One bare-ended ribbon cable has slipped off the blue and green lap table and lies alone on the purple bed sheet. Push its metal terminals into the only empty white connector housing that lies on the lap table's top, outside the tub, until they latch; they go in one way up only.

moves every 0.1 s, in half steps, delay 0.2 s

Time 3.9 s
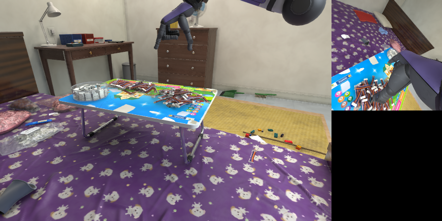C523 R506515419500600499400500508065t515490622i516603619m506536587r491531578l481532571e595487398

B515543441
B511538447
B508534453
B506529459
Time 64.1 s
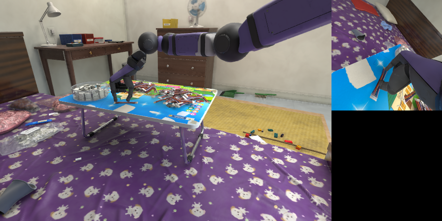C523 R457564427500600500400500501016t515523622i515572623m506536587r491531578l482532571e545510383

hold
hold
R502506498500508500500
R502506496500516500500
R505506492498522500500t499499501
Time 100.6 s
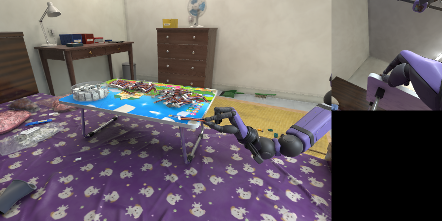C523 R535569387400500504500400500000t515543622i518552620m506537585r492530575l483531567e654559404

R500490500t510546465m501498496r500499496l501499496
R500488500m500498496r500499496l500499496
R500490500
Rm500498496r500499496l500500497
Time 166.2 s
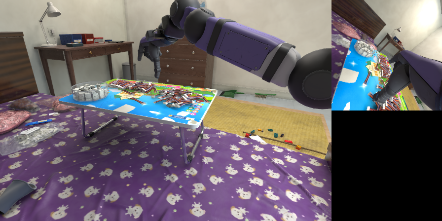C523 R485530416484594530442466574065t515490622i515603619m507536587r491531578l482532570e566520327

hold
hold
hold
hold
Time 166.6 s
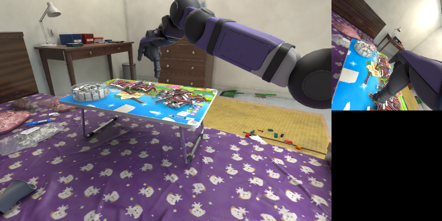C523 R485530416484594530442466574065t515490622i515603619m507536587r491531578l482532570e566520327

done
